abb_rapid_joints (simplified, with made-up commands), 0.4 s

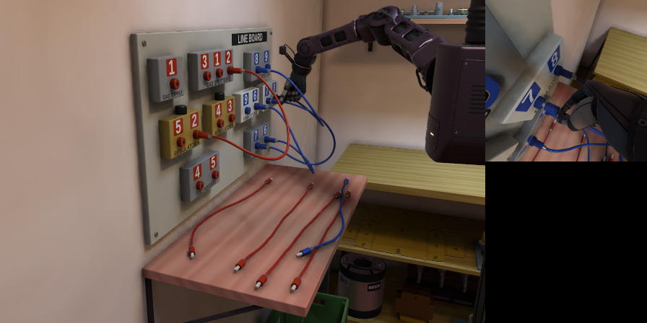R joints -40 119 8 63 122 -49 95, 506 -566 280, 50 38 -78, -13 -86 -50, 0, tips 13 32 104, 14 48 105, 6 37 58, -8 34 52, -17 33 47. Torso joints 821. Base. Camera 298 962 547, 21 -93 -30, -98 -22 0
MoveAbsJ [-40.4,119.4,7.6,62.7,121.9,-49.4,94.9], v10, fine, tool0;
g_MoveTo 0.0;
Set_thumb [13.0,31.9,103.8];
Set_index [13.6,48.2,104.9];
Set_middle [5.6,37.0,58.1];
Set_ring [-8.3,33.9,52.4];
Set_little [-17.3,32.8,47.2];
Set_torso [821.2];
Set_base [0.0,0.0,0.0];

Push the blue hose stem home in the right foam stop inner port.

MoveAbsJ [-47.6,121.6,12.5,56.4,125.6,-50.4,92.2], v80, fine, tool0;
Set_thumb [14.8,46.6,98.3];
Set_index [16.3,32.9,98.5];
Set_middle [5.6,37.0,55.4];
Set_ring [-8.2,33.8,49.2];
Set_little [-17.4,32.9,44.3];
Set_base [-0.1,0.0,-0.1];
